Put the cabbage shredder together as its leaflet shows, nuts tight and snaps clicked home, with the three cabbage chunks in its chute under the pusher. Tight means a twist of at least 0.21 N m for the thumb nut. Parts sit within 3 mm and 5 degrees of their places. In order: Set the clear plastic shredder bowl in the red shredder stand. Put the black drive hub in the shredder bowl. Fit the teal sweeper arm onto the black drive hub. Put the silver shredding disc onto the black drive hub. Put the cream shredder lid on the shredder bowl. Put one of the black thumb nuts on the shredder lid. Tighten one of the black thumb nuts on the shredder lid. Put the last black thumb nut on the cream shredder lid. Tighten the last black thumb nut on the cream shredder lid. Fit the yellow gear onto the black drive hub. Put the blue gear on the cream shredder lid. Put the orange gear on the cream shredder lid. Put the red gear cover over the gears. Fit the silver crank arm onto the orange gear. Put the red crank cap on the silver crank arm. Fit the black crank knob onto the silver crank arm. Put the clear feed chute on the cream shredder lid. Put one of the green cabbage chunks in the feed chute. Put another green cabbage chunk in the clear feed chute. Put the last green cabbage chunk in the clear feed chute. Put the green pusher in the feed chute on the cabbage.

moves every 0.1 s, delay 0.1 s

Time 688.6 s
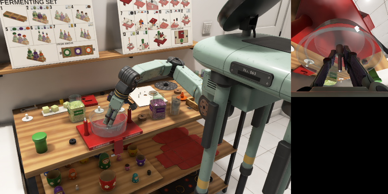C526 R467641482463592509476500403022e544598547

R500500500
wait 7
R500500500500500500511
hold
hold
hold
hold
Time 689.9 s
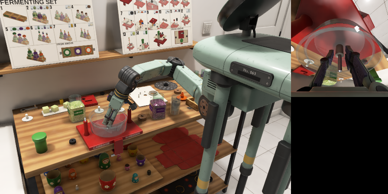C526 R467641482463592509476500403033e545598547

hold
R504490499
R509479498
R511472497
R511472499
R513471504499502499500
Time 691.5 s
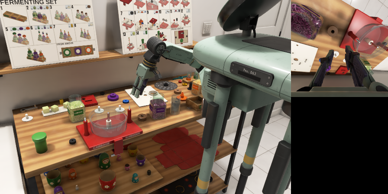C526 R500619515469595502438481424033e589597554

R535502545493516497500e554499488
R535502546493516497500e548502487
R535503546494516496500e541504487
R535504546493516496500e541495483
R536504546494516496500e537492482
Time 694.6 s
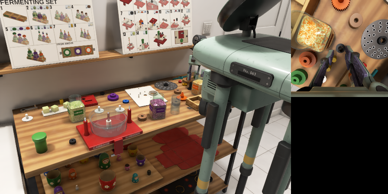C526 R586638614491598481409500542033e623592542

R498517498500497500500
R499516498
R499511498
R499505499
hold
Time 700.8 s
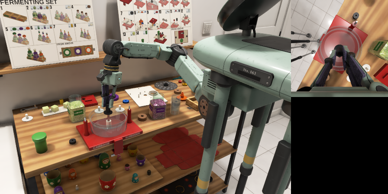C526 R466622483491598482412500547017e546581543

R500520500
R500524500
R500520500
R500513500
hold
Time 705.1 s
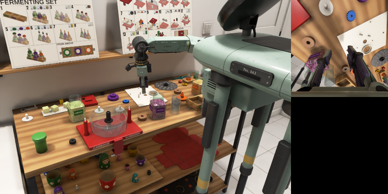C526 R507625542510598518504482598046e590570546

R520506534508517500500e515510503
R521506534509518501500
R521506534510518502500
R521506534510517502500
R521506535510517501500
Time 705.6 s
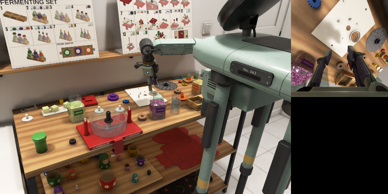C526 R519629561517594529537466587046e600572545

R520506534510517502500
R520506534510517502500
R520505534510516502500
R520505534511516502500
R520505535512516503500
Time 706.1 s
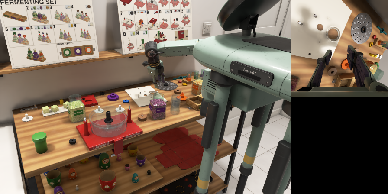C526 R530632578525589539561455565046e605572543

R520506535512516503500
R519505534511515503500
R520506535512515503500
R520506535513515503500
R520506536513515504500
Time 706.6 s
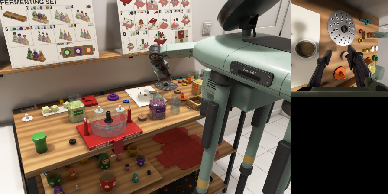C526 R540634594532582547577448538046e607572543

R518505535513514504500
R518506535513513504500
R518506536514513504500
R519507536514513505500
R519507537515513505500
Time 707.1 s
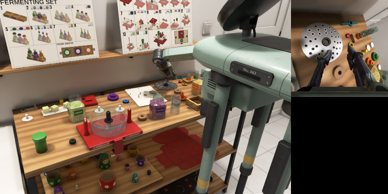C526 R550637612541572556586448505046e608576544

R518507537515512505500
R517507537515511506500
R518507539515511506500
R518507541515512507500
R517506542514512507500
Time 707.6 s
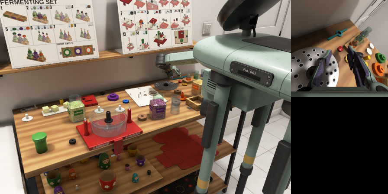C526 R562641634549560564587461470046e606585548

R515506543511511508500
R514506542508511509500
R511507538504510510500
R508507530501509509500
R504505517
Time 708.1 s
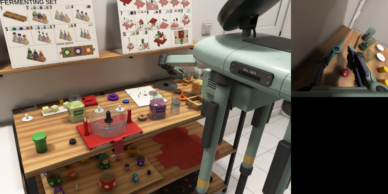C526 R569644653553557562583478449046e600593552

R501502506501502502500
hold
R499500500
hold
R499502500
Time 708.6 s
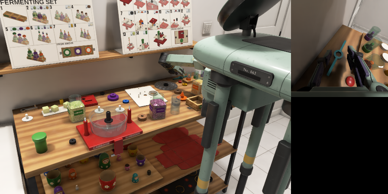C526 R571645657554559560581482445046e597596553

R500507502499499500500
R502512504
R504514506500499500500
R504512507
R503508505
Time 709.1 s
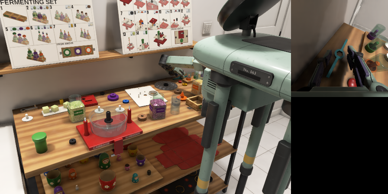C526 R571650659553560560582482446046e596598553

hold
hold
R501499500500500500490
R501498500500500500490
R500498500500500500460
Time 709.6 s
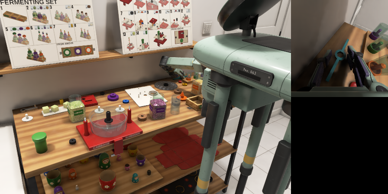C526 R572651660553559560582482446043e596599554

R499498500500500500460
hold
hold
hold
R492493494501498499500
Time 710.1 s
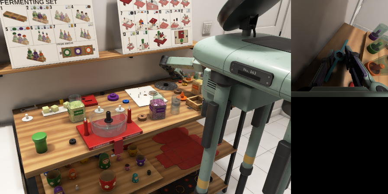C526 R572651660553559560582482446030e596599554

R484486485501496497500
R483482471500493492500
R487483461498490489500
R490486458494489488500
R490487459489489490500
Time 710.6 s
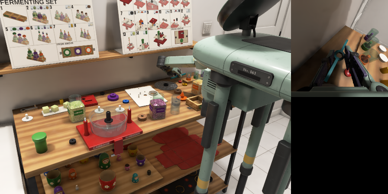C526 R566644650552554566585474454030e601592551

R489490463485490491500
R489492467484490492500
R489494468483489492500
R489495469483489493500
R488496469483489493500
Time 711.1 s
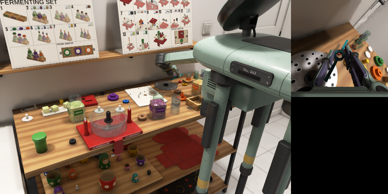C526 R560639631548561563586453480030e606581547

R488496471484489493500
R489497472484488494500e505504500
R489497472484488494500e507508501
R489498472484487495500
R488496473485487495500
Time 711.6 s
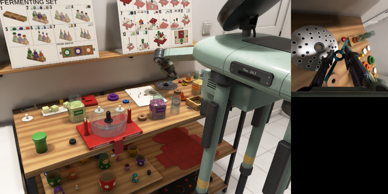C526 R553637616543573553581443513030e608580546

R488496472485487495500
R489496473485487495500
R489497474485486496500
R488497473485486497500
R489497473486486497500
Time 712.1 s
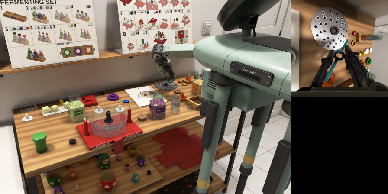C526 R546635601536583541568446550030e609577544

R489497473486486497500
R488497473486485498500
R488497473486485499500
R488496474487485499500
R488496474487484499500
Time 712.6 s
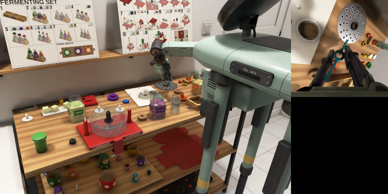C526 R540633587530591529549459577030e608576544

R488497474487484499500e497498500
R488497474487485500500e496498500
R487496475487485500500
R486496474488484500500
R486497474488483500500
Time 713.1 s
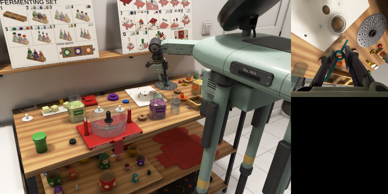C526 R534632575524595517527476593030e607576544

R486497475488484501500
R485497476488484501500
R484496476488484501500
R484497477488484501500
R483496477488484501500
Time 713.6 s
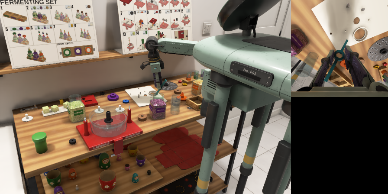C526 R525630561519598502496499600030e601580548

R483496476489483502500e486502504
R483495476489483502500e486501503
R483495476488483503500
R483495477488484503500e485500502
R483495478489484503500e485494500
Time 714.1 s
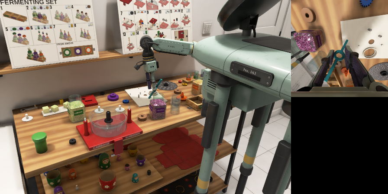C526 R517627550517598489468516593030e595582550

R483493477489483503500e484498501
R483493477489483504500
R484494478489484504500
R484493478489484504500e484500501
R483492478489484504500e483495499
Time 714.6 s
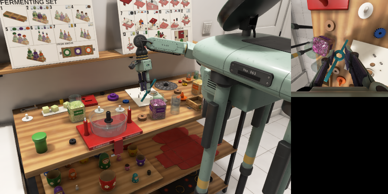C526 R507624538516595473439531573030e585582551

R483491478488484505500e482500500
R483492478488484506500e481511503
R484491478488484506500e481509502
R484491479489485506500e482498498
R484491479489485506500e481499498
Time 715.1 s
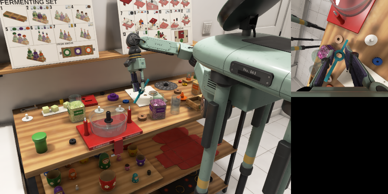C526 R499620528517590461420536548030e577584552

R484491479489485506500e479508500
R483492478488484507500e477514501
R483494478488485507500e479506498
R484495477489485507500e482500496
R485497477489486508500e480504497
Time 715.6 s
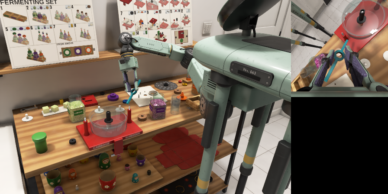C526 R489615516520583447406531514030e564586551

R484499476488486508500
R483502476488486509500
R484504476488486509500
R484505475488486509500
R484506474488487509500
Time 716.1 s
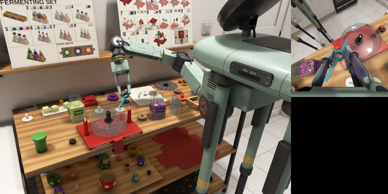C526 R482616505522575438402517487030e555593550

R484507474488487509500
R485507475488488510500
R485508475488488510500
R485509474487488511500e480520492
R485509476488489510500e481520491
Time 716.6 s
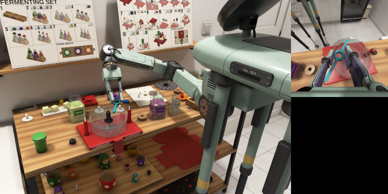C526 R473619492525565428407495463030e543605548

R491506485492494507500
R497503494
hold
hold
hold
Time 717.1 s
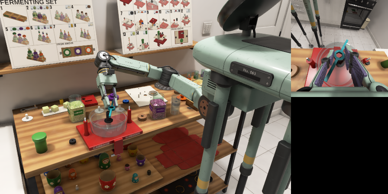C526 R469622485526559424413481455030e539611546

hold
hold
R499501500
hold
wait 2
R498501499502500504500
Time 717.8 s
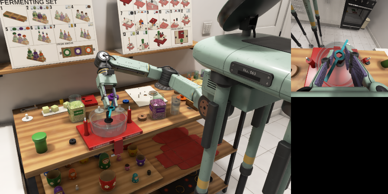C526 R469622485526559424413482455030e538611545

R496502497504500508500
R496502496506500510500
R496502496505500509500
R497501497503500506500
hold
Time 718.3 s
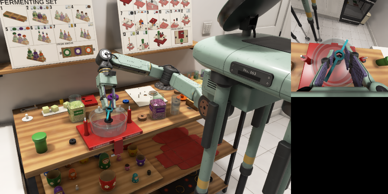C526 R467623484518568429416474453030e540609546

hold
hold
R500501501
R500503500
R500504500
R500504500
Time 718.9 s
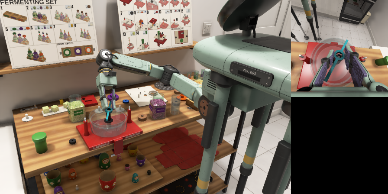C526 R467624484518568429416473453030e540609546

R500504501
R499503502
R497502502500500499500
R495503501500500498500
R496503501500500497500
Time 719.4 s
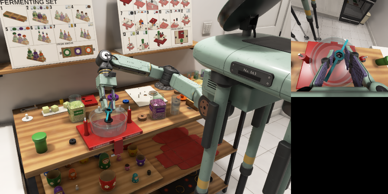C526 R466624484518568429416473453030e540610546

R498501502499500497500
R498501502498501496500
R498502502497501495500
R498503501497500495500
R499503500498500495500
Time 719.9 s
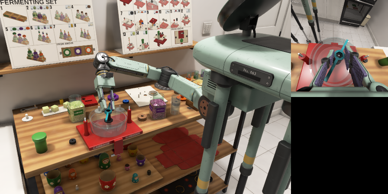C526 R465625484523563426414478454030e537611545

R500503500499500496500
R501503500499500497500
R501504500499500498500
R500505499
R500505500
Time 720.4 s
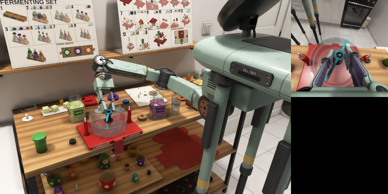C526 R466627484527560425413482455030e536613544

R500506500
R500506500
R500506500
R500505500
R500505500
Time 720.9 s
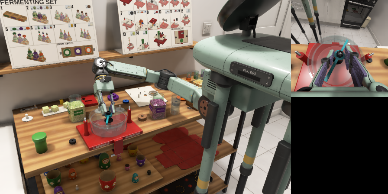C526 R466630484527560424413482455030e536615544

R500506500
R500506500
R500506500
R500505500
R500505500
